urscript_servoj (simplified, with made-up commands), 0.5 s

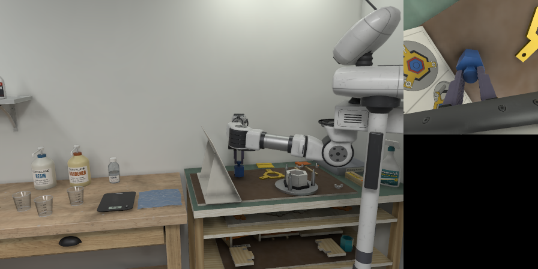R joints -15 95 89 86 -94 -91 -5, 747 -269 925, 0 1 -100, -91 -41 0, 23. Torso joints 629. Base. Camera 89 1214 1416, 50 -84 -21, -86 -51 -3
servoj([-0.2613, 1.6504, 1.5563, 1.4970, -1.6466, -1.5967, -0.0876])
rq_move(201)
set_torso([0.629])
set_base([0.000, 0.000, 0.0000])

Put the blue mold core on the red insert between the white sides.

servoj([-0.3609, 1.7363, 1.4484, 1.8707, -1.7701, -1.6392, -0.2967])
rq_move(215)
